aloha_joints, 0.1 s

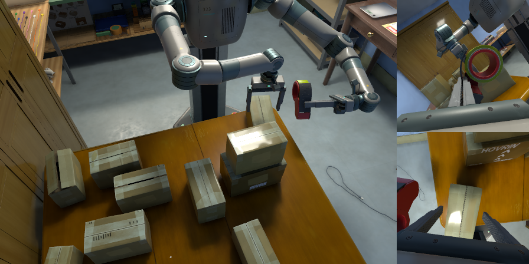R joints 88 4 -96 102 -93 84 -68, 485 106 152, 0 0 -100, -23 -97 0, 122. L joints 45 50 -50 70 -27 91 -128, 569 259 211, -24 -97 0, -83 20 -52, 3. Torso joints 708. Base. Camera 1307 -359 1085, -63 12 -77, 24 97 -4
[0.784, 0.866, -0.867, 1.229, -0.476, 1.596, -2.238, 0.03, 1.544, 0.062, -1.677, 1.780, -1.622, 1.464, -1.183, 0.95, 0.708, 0.000, 0.000, 0.000]

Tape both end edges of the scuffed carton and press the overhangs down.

[0.784, 0.866, -0.868, 1.228, -0.474, 1.597, -2.236, 0.00, 1.504, 0.058, -1.711, 1.770, -1.669, 1.437, -1.182, 0.95, 0.708, 0.000, 0.000, 0.000]
